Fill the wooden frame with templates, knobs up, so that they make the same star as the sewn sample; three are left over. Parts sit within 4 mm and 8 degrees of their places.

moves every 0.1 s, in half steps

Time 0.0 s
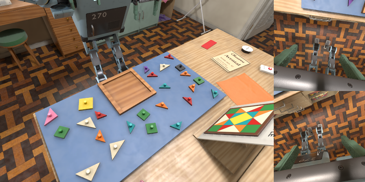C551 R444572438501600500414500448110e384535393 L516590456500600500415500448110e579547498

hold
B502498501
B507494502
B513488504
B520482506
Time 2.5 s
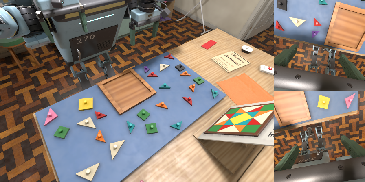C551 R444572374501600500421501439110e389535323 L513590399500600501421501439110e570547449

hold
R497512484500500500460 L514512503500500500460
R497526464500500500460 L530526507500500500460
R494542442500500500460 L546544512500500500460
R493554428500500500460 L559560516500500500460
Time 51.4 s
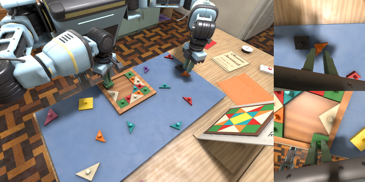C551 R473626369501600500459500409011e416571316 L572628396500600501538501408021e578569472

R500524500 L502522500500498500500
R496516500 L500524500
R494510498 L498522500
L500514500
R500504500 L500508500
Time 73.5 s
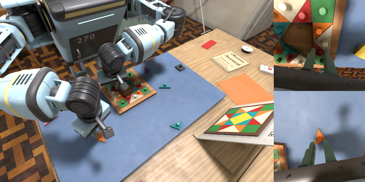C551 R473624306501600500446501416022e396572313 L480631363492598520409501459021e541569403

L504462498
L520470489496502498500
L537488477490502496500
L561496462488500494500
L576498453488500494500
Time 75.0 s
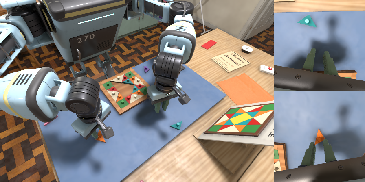C551 R473624306501600500446500416022e396572313 L534625330506599490408501461021e549567410

L574502453486502495500
L565502460486502493500
L545502470488500494500
L529502479490500496500
L514500487
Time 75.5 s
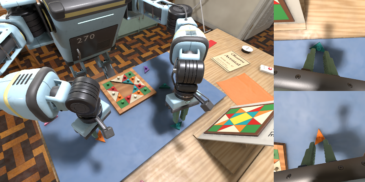C551 R473624306501600500446500416022e396572313 L549626321510597480408501462021e548569409

L504500496
hold
hold
R500516500
R500532500
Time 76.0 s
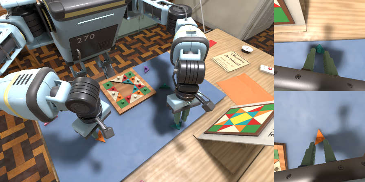C551 R473625306501600500446500416022e396572313 L550626320510597479408501462021e548569409

R500534500
R500526500
R500516500498500502500
R500508500
R500502500500500500500
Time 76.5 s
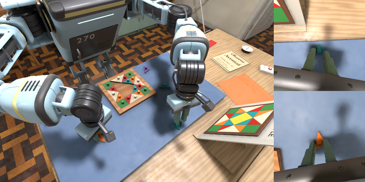C551 R473631306500600499446499416022e397575313 L550626320510597479408501462021e548569409

hold
hold
R500500500500500500478
hold
hold
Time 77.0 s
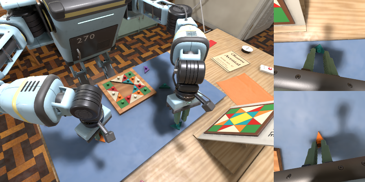C551 R473631306500600500446500416011e397575313 L550626320510597479408501462021e548569409

hold
R500496500
R500476502
R502456508e500474500
R503452522500490500500
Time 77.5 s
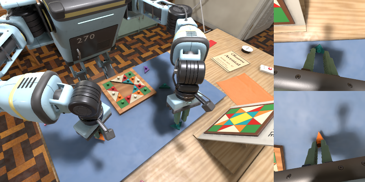C551 R473626306500600500446500416011e397572313 L550626320510597479408501462021e548569409

R506460542500478500500
R509476568500472500500
R509488586500470500500
R512494594502468500500
R512496594502466502500
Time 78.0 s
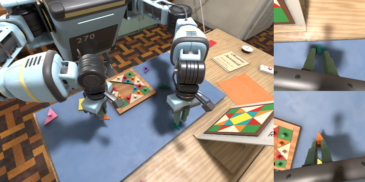C551 R475620325501600499469499405011e399569313 L550626320510597479408501462021e548569409

R512500596502466502500
R510500596500468500500e534492503
R510500594500468500500
R512502596502468500500
R512504596502468500500
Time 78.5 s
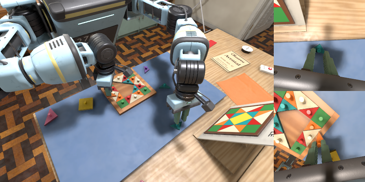C551 R478620351500600499500499400011e410568315 L550626320510597479408501462021e548569409

R509508592502466500500
R509506580500466500500
R509506568500468500500
R506506548502474500500
R503506530502482500500
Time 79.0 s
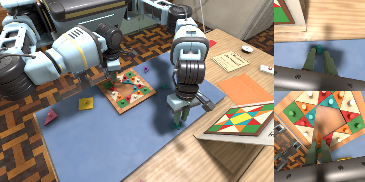C551 R481622371500600500529500404011e424570318 L550626320510597479408501462021e548569409

R501502514500490500500
hold
hold
hold
R502516498502498500500e496500498 L500506500
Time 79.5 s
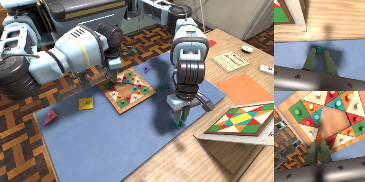C551 R481622372501600500533500406011e425570319 L550626320510597479408501462021e548569409

R502532498502494498500e498512500 L500514500
R502532498 L500522500500498500500
R500524500 L500524500
R498516500 L502522500
R494510502 L502522500
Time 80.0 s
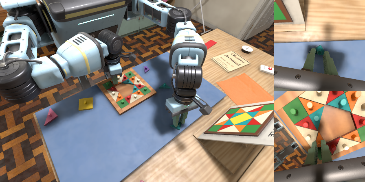C551 R481629372501600501536500407011e424573319 L550631320510597479408501461021e548572409

R496506502 L500516500
R498504500 L498508500
R500502500
hold
R500502500500500500511 L502500500500500500478
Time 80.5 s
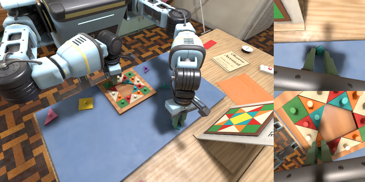C551 R480630372501600501536500407013e424573319 L550633320510597479408501461021e548573409

hold
L500500500
hold
R500496500 L500496500
R500476500 L498476502
R498456496 L494454504e504468506
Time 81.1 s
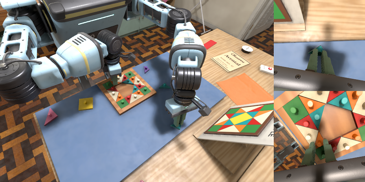C551 R480628372501600501536500407022e424573319 L550631320510597479408501461010e548572409

R485462485500510500500 L477450515498508500500
R471482469500520502500 L457458528500514500500
R454492448500526502500 L436474542500518500500
R441492432500528500500 L416486555502522500500
R433494426500528500500 L406494562502524500500
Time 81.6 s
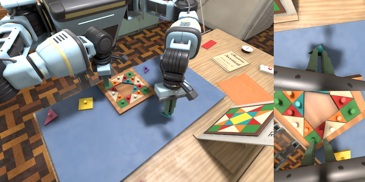C551 R471622362501600500518500402022e409570315 L536622329508597477404502473010e555564415

R431494429500528500500e394494492 L404496562502522500500
R433496426500528502500 L404500562500522502500
R435498428500528502500 L406502562500522502500
R442500436500530502500 L406506562502522502500
R450500444498528500500 L406506562502522500500e494492494
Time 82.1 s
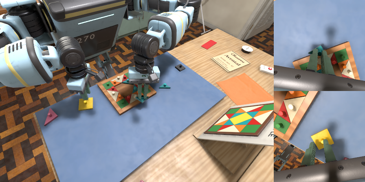C551 R454621343501600501492501400022e382570314 L511622345503597476400501493010e557562419

R464500457498524500500 L416508553502522500500e490490490
R477500473500518500500 L434510545502522500500
R489502486500510500500 L455506530500518502500
L471508519500514502500
L484502509
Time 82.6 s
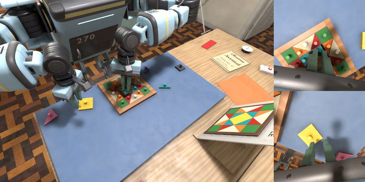C551 R448622336501600500478500402022e373571316 L495623356498597476401501511010e555561417

L494502504
hold
hold
L500516498
L500532498502500500500
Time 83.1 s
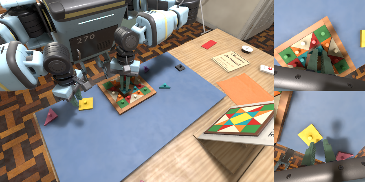C551 R448622336501600500478500402022e373571316 L494625356498597476401501512010e555562416

L500534498
L500524498
L500516498
L500510498
L502506498
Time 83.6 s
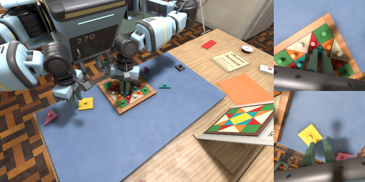C551 R448622336501600500478500402022e373571316 L494631356498597477401501512010e555566415

L502502498500498500511
hold
hold
hold
L498498500
L498478500
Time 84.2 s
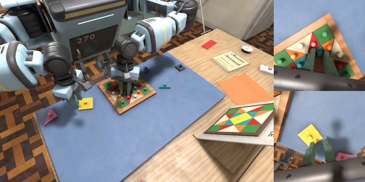C551 R448622336501600500478500402022e373571316 L494631355498597477401501511021e555566415

L502460502
L522468509504498500500
L545488516508496500500
L569496523510494500500
L589498531512492498500e540490553
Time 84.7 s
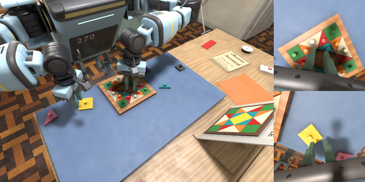C551 R448622336501600500478500402022e373571316 L503625359499598482400500508021e559563421

L597498532512492498500
L597498532512492500500
L597504534512492500500
L595502534512492500500
L585504531512492500500
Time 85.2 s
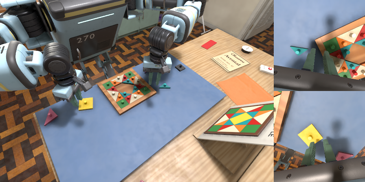C551 R448622336501600500478500402022e373570316 L529625368500600493400500501021e570563437

L573504525512492500500
L553504518510494500500
L535502513508496498500
L518502505
L506500502502498500500
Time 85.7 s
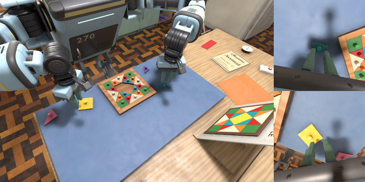C551 R448622336501600500478500402022e373570316 L542626373501600501400501496021e572564443

L500500500
hold
L498502500
L500516500e500502498
L500530500500500498500e500508496
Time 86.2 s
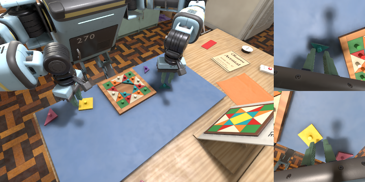C551 R448622336501600500478500402022e373571316 L542629373501600501400501495021e572564443

L500532500e500512496
L500522500e500510498
L502516500e500504500
L500510500
R500500500
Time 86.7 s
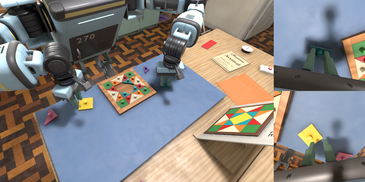C551 R448622336501600500478500402022e373571316 L542633373502600501400502495021e572566442

hold
L500500500498500500478
hold
hold
hold
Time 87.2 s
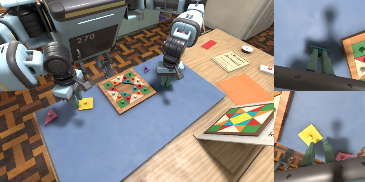C551 R448621336501600500478500402022e373571316 L542633373501600500400502495010e572566442

L500496500
L498476500
L496456500500498500500
L486452501500488500500
L474460499502476500500
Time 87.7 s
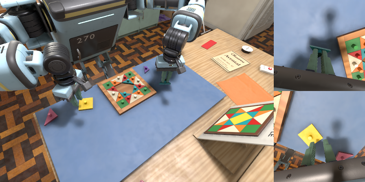C551 R448621336501600500478500402022e373571316 L540625373502600500401502489010e572563442

L460476496502468502500
L450488494500466502500
L446496496500466500500
L446496496500464500500
L444498494500464502500e483488471
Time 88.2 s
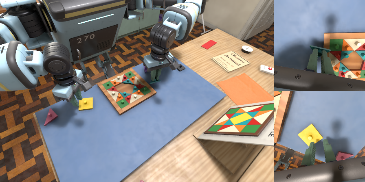C551 R448622336501600500478500402022e373571316 L526622371501600501409501458010e568560436

L444498494500464502500
L446498496500464500500
L446498494498464500500
L444502494500464500500
L444502496500466502500
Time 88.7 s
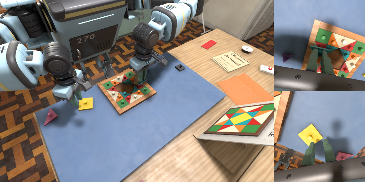C551 R448621336501600500478500402022e373571316 L511622370501600501429501430010e563558427

L446502496500466502500
L446502494500464500500
L446502494500464500500
L446504494500464500500
L446506496500464500500e465488467
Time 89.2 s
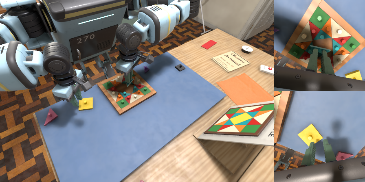C551 R448622336501600500478500402022e373571316 L496623368501600501456501410010e555557418

L446506496500464500500e467490469
L454504496498464500500e467494471
L462504495498466500500
L474504497500472500500
L484504499500480502500
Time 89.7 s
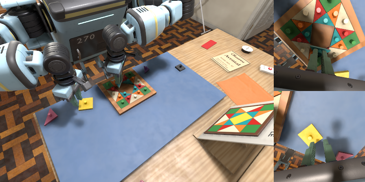C551 R448622336501600500478500402022e373571316 L486624367501600500484501401010e548555411

L492502500500488502500
L496502500500496500500
L500500500
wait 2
L500500500
R500500502 L500508500
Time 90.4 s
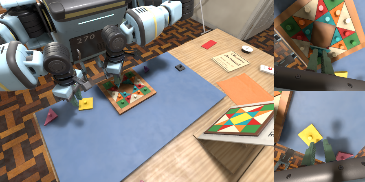C551 R448621336501600500478500402022e373571316 L485624367501600500487500401010e547555411

R502500502 L502524500
R502500504 L502532500
R502502504 L502528500
R502502504 L498520500
R502502504 L496512500
